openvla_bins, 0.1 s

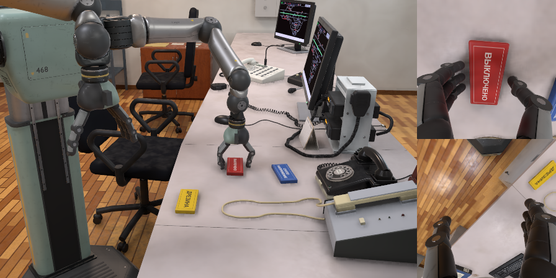R -253 4 964, -1 93 38, 75 -24 62, 126, tips 0 -75 145, 23 74 147, 0 74 147, -23 74 147. L 99 89 1502, -1 92 38, 100 3 -6, 76, tips 0 48 145, 23 -46 147, 0 -46 146, -23 -46 146. Camera 666, 0 -93 -38

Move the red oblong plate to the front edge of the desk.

128 128 128 128 128 128 255 128 128 128 128 128 128 128 128 128 128 128 128 128 128 128 128 128 128 146 128 124 128 128 131 128 128 131 128 128 131 128
